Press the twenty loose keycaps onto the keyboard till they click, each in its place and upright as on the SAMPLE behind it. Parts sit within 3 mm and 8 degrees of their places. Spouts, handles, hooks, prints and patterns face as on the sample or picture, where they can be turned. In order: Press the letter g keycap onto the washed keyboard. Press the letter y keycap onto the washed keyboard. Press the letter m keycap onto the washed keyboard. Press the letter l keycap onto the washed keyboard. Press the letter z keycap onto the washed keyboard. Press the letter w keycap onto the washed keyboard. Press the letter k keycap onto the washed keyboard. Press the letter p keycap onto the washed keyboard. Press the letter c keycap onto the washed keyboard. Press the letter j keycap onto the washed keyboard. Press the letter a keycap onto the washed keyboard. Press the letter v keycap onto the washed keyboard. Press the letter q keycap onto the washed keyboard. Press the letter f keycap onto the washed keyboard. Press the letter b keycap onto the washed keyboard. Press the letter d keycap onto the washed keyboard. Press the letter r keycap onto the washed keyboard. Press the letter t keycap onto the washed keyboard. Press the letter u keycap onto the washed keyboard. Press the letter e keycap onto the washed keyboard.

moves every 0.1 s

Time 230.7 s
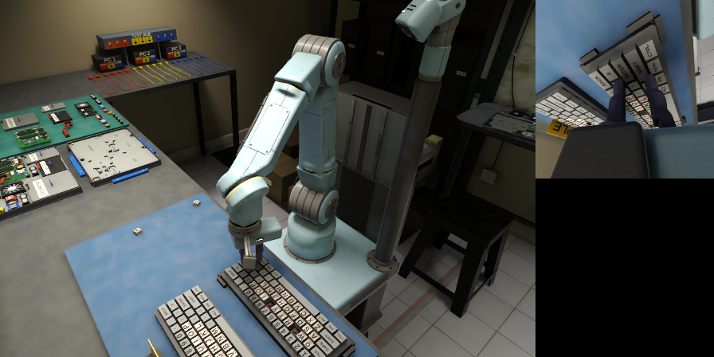C534 R485650392500600499594500534024e526554446

R470500546501513500500
R470500547501513501500
R470500548500513501500
R471500546500513500500
R470500547501514500500
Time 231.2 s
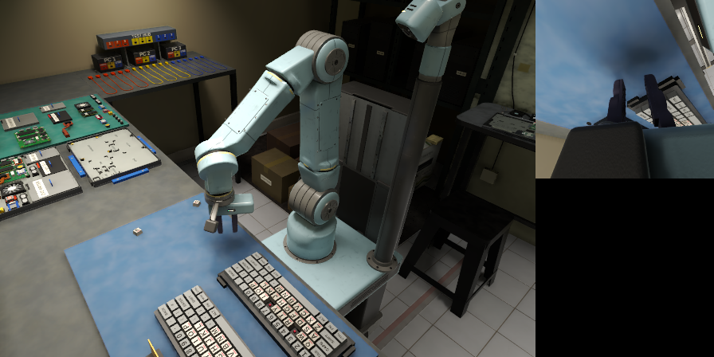C534 R469650418500600499600500510024e527554452

R470500547501513500500
R470502546500513500500
R470504547500513500500
R470507547501513500500
R472508544501513501500
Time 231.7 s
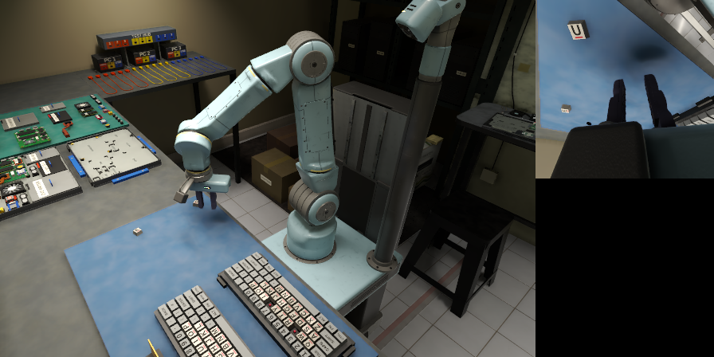C534 R453652444500600500599500485024e519554451

R477510536500511500500
R481510529500508500500
R487508519500505500500
R493504511500503501500
R497502505
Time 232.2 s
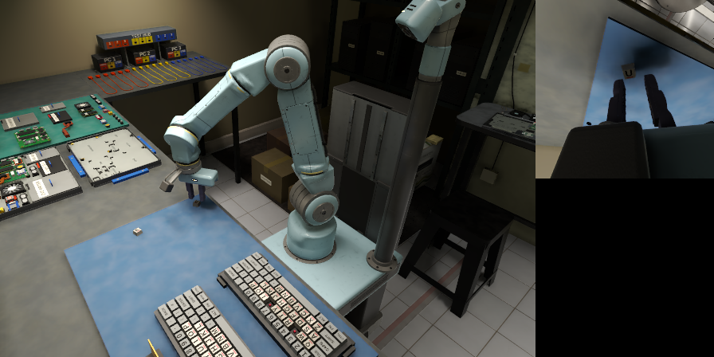C534 R444656458500600500596500471024e509556450

hold
R500500500
hold
R500501500
R500505500
R500509500
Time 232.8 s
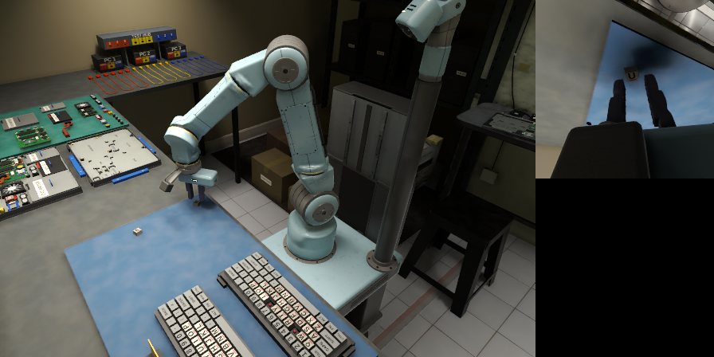C534 R444657458499600500596500471024e508557450

R500509499
R500507500
hold
R500501500500499500488
hold
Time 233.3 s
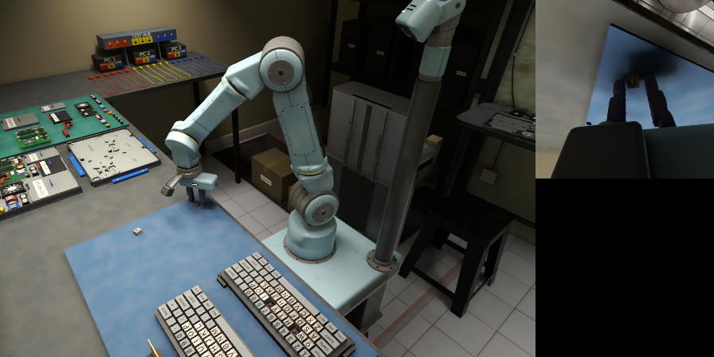C534 R444660458500600500596500472024e506557449

hold
hold
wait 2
R500500500500500500497
R500497500
R500492499
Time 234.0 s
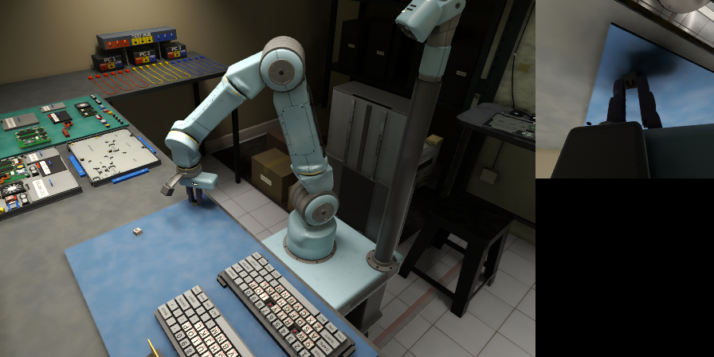C534 R444660458500600500596500472015e506557449

R502484496500498500500
R505478492500494500500
R511478483500487500500
R515481475500480500500
R520486467500474500500
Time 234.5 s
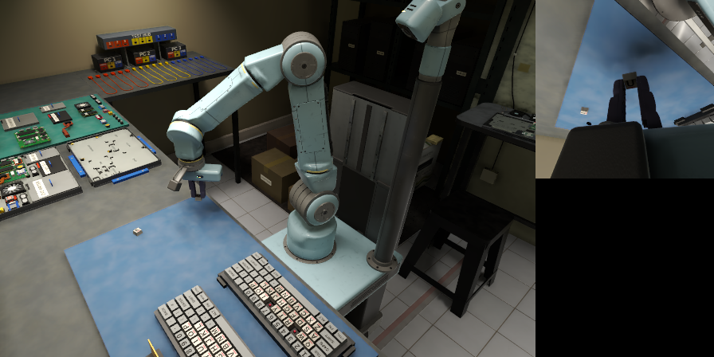C534 R449649449499600500600501495015e517555451

R523492463500471499500
R525497461500469499500
R525499459500469500500
R525500460500469500500
R525500460500469500500
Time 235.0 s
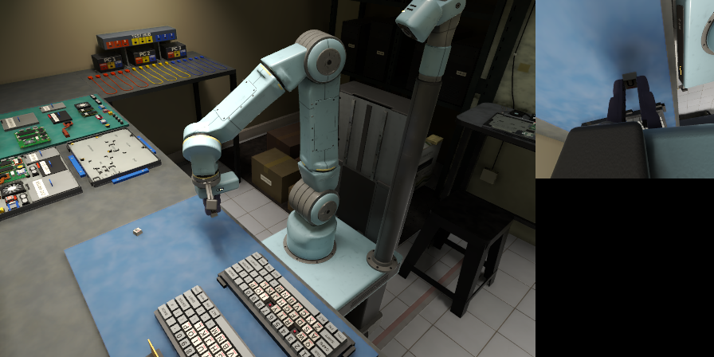C534 R462647427500600500586500551015e526554453

R525500460500469500500
R524500460500469500500
R524500460500469499500
R525500460499469499500
R524500460499469500500
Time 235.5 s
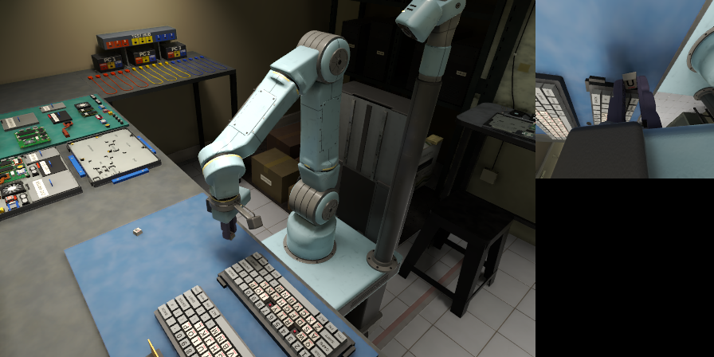C534 R476647405500600500543500590015e528554451

R524500460500469500500
R524500460500469499500
R524500460500468499500
R524500461499469500500
R524501461499470500500
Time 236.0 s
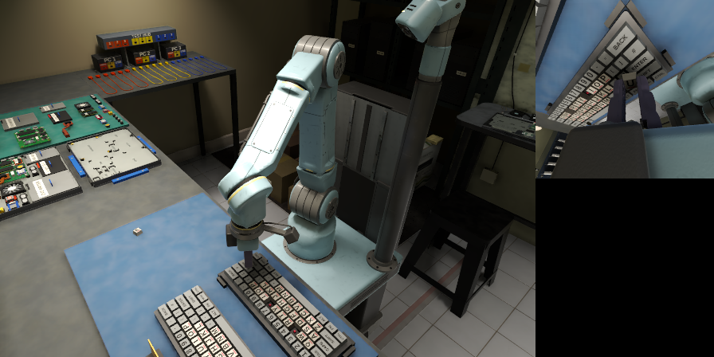C534 R489647383500600500485500599015e526554444

R524502461500470500500
R523503462500471500500
R520506468499475499500
R515508476499481499500
R510507483500487500500
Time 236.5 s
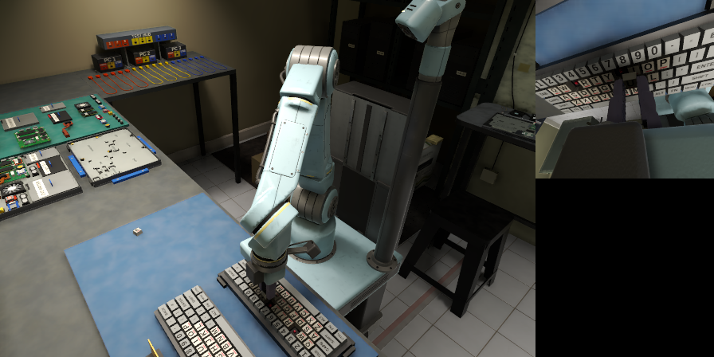C534 R500650366500600500442500582015e521556433

R506504490500492500500
R502502496
R500501499
hold
hold
R500504500
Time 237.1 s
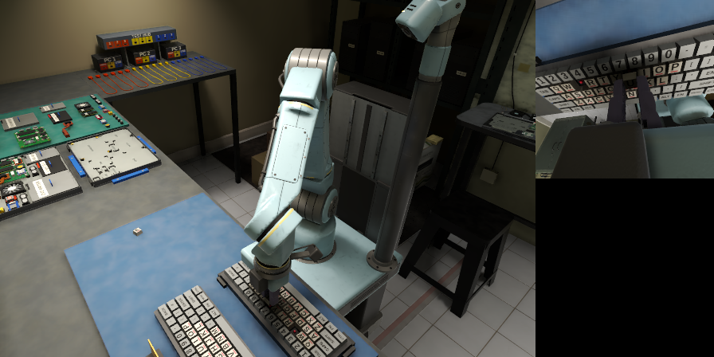C534 R501651364500600500438500579015e520557431

R500508500
R500508500
R500505500
hold
R500501500500500500505
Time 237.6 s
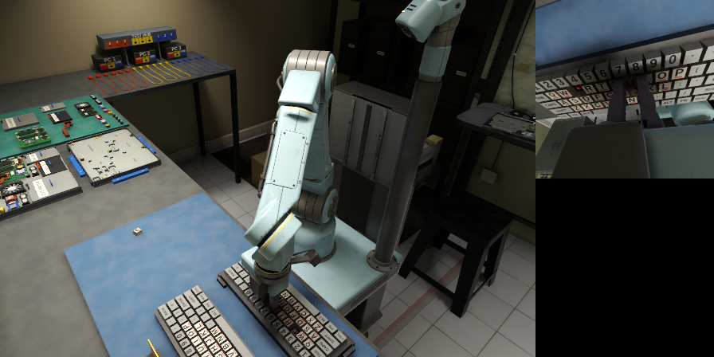C534 R501654364500600500439500579015e520558429

R500501500
hold
hold
hold
R500499499
R501498499
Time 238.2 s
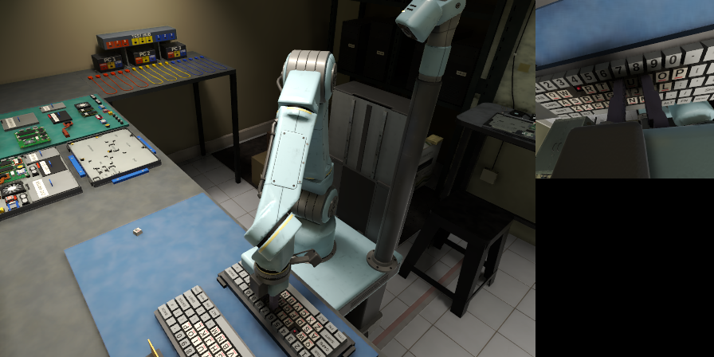C534 R501654364500600500439500579020e520558429

R500497500
R499497501500500500480
R497498504
R496500506
R497502504
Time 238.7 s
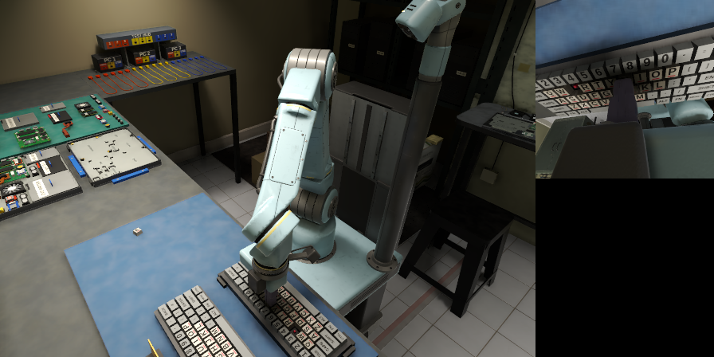C534 R499653366500600500439500579000e520557430

R499505501
R501510500
R501512500
R501512500500500500500
hold
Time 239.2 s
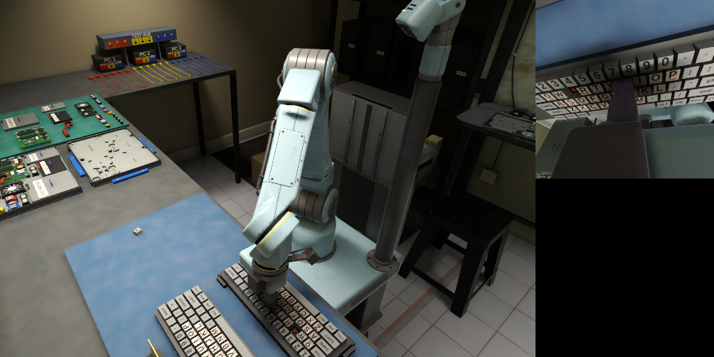C534 R499655366500600499439500579000e520557430

hold
R501500500
R500489501501500500518
R496487503500499500500
R490492507
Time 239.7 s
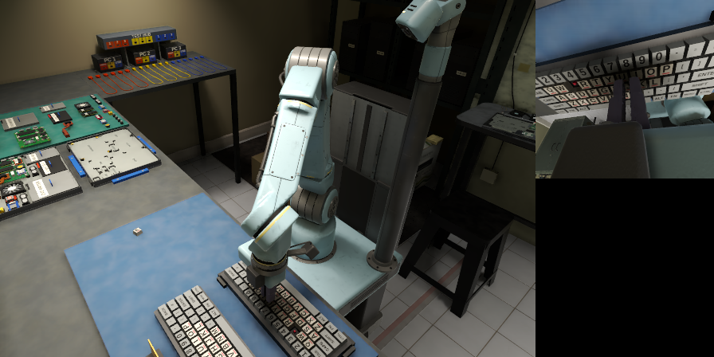C534 R499651366500600500438500579006e521557432

R481497513500498500500
R472497519500498500500
R463498525500497500500
R458500529500496500500
R455500531500496500500
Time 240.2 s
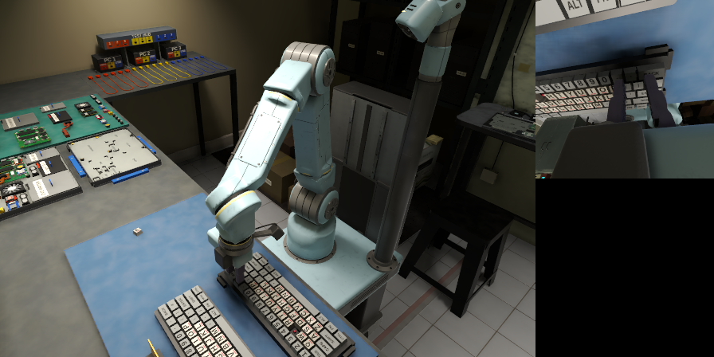C534 R480650379500600500434500575024e519556437

R453500531500496500500
R455500530500496500500
R454500531500496500500
R454500532500497500500
R455500531500497500500
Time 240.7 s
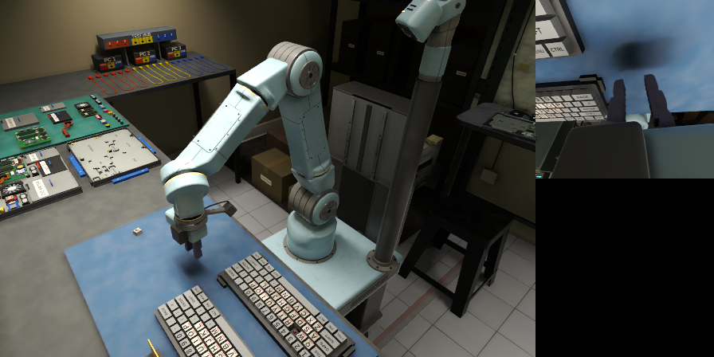C534 R455650397500600500429501570024e512557439

R455500531500496500500
R455501530500496500500
R455502530500496501500
R454504531500496501500
R455506531500497500500
